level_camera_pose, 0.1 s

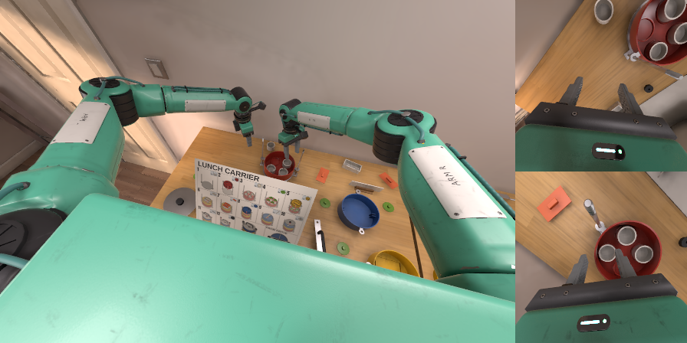R 161 629 504, 15 96 -24, -83 -1 -56, 51. L -49 595 567, 7 100 4, 33 2 -94, 66. Base. Camera 739, 0 84 54, 100 0 0
R540657376515596476417499444051 L488649392507600504533502406066 B500500500

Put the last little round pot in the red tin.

R549655382513598485425500434051 L494648396508599507547503412066
